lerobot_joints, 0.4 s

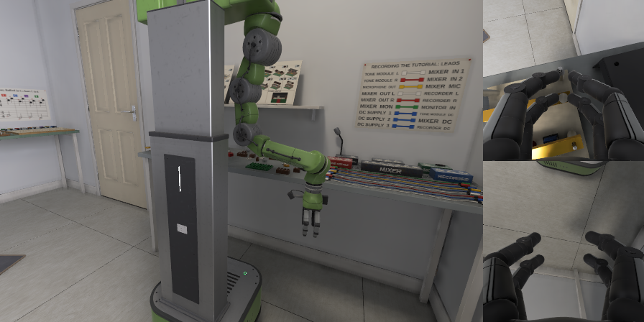R joints 101 -25 18 89 150 98 36, 36 -434 660, 0 0 -100, 98 22 0, 60, tips 18 -38 147, 18 38 147, -18 38 147, -18 -38 147. L joints 42 9 49 34 140 73 -73, 485 667 851, 16 55 -82, 96 -27 0, 10, tips 18 13 147, 18 -13 146, -18 -13 147, -18 13 147. Torso joints 727. Base. Camera -769 -521 1107, 88 41 -24, 43 -90 2
{"right_j1.pos": 100.9, "right_j2.pos": -25.1, "right_j3.pos": 18.3, "right_j4.pos": 88.8, "right_j5.pos": 150.0, "right_j6.pos": 98.5, "right_j7.pos": 36.5, "right_grip.pos": 48, "right_thumb_x.pos": 18.4, "right_thumb_y.pos": -38.1, "right_thumb_z.pos": 146.6, "right_index_x.pos": 18.4, "right_index_y.pos": 37.9, "right_index_z.pos": 146.8, "right_middle_x.pos": -18.4, "right_middle_y.pos": 37.9, "right_middle_z.pos": 146.8, "right_ring_x.pos": -18.4, "right_ring_y.pos": -37.9, "right_ring_z.pos": 146.8, "left_j1.pos": 42.2, "left_j2.pos": 8.8, "left_j3.pos": 48.6, "left_j4.pos": 34.0, "left_j5.pos": 139.6, "left_j6.pos": 73.1, "left_j7.pos": -73.2, "left_grip.pos": 8, "left_thumb_x.pos": 18.4, "left_thumb_y.pos": 13.2, "left_thumb_z.pos": 146.6, "left_index_x.pos": 18.4, "left_index_y.pos": -13.1, "left_index_z.pos": 146.4, "left_middle_x.pos": -18.4, "left_middle_y.pos": -13.4, "left_middle_z.pos": 146.7, "left_ring_x.pos": -18.4, "left_ring_y.pos": 13.5, "left_ring_z.pos": 146.9, "t1.pos": 727.1, "forward.pos": 0.0, "left.pos": 0.0, "turn_left.pos": 0.0}

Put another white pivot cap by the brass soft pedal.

{"right_j1.pos": 100.9, "right_j2.pos": -25.1, "right_j3.pos": 18.3, "right_j4.pos": 88.8, "right_j5.pos": 150.0, "right_j6.pos": 98.5, "right_j7.pos": 36.5, "right_grip.pos": 48, "right_thumb_x.pos": 18.4, "right_thumb_y.pos": -38.6, "right_thumb_z.pos": 146.6, "right_index_x.pos": 18.4, "right_index_y.pos": 38.2, "right_index_z.pos": 146.8, "right_middle_x.pos": -18.4, "right_middle_y.pos": 38.2, "right_middle_z.pos": 146.8, "right_ring_x.pos": -18.4, "right_ring_y.pos": -38.2, "right_ring_z.pos": 146.8, "left_j1.pos": 42.2, "left_j2.pos": 8.7, "left_j3.pos": 48.6, "left_j4.pos": 34.0, "left_j5.pos": 139.6, "left_j6.pos": 73.1, "left_j7.pos": -73.2, "left_grip.pos": 19, "left_thumb_x.pos": 18.4, "left_thumb_y.pos": 20.3, "left_thumb_z.pos": 146.6, "left_index_x.pos": 18.4, "left_index_y.pos": -20.3, "left_index_z.pos": 146.4, "left_middle_x.pos": -18.4, "left_middle_y.pos": -15.5, "left_middle_z.pos": 144.5, "left_ring_x.pos": -18.4, "left_ring_y.pos": 16.8, "left_ring_z.pos": 144.5, "t1.pos": 727.1, "forward.pos": 0.1, "left.pos": 0.0, "turn_left.pos": 0.0}
